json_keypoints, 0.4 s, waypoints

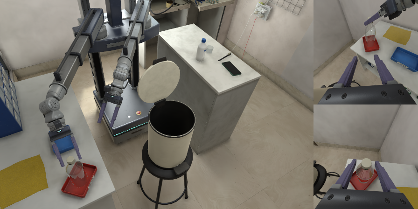R 880 -569 196, 79 2 -62, 2 -100 0, 58. L 760 -377 196, 52 -59 -62, -75 -66 0, 52. Camera 1423 -504 1028, -58 35 -73, 48 88 4
{"right": {"points": [785.8, -570.7, 269.9, 879.4, -529.8, 195.8, 880.9, -607.8, 195.7]}, "left": {"points": [697.6, -305.8, 270.4, 733.0, -400.3, 196.2, 787.0, -352.8, 196.2]}}

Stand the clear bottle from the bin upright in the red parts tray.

{"right": {"points": [719.8, -572.4, 283.6, 823.0, -531.4, 223.6, 824.5, -609.5, 223.6]}, "left": {"points": [697.4, -305.6, 270.5, 732.8, -400.2, 196.4, 786.8, -352.6, 196.4]}}
